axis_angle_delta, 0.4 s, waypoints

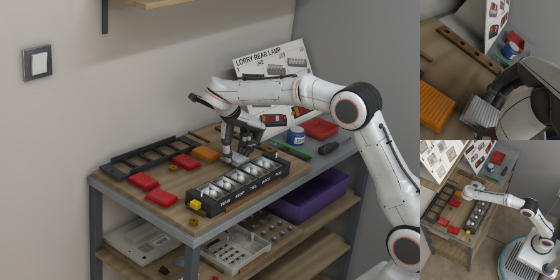R 712 -43 54, 1 -2 -100, 11 -99 3, 47, tips 22 32 177, 33 100 178, 8 100 177, -14 59 82, -30 58 74. Camera -462 1258 969, 63 -63 -45, -68 -73 7

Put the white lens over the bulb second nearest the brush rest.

position: -3.8 1.3 4.2; rotation: 0.04 0.14 -0.99 0.6; gripper: 3.2; thumb: 0.0 0.6 0.0; index: 0.0 -0.3 0.0; middle: 0.0 -0.2 -0.1; ring: 0.0 0.0 0.0; little: 0.1 0.0 0.0
